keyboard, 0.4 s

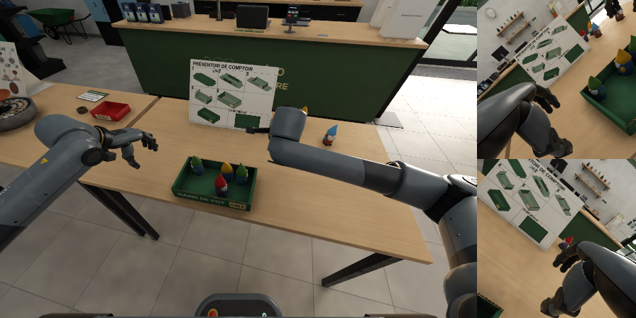R 123 436 467, 2 99 11, 20 -11 97, 62, tips 16 8 124, 27 86 125, 6 86 125, -16 86 121. L -309 432 403, 4 99 10, -38 10 -92, 62, tips 17 -7 124, 27 -86 125, 6 -86 124, -16 -87 121. Base. Head 0 48. Camera 1345, 0 74 67, 100 0 0

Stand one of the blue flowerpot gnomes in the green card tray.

R> d85 f2 w47
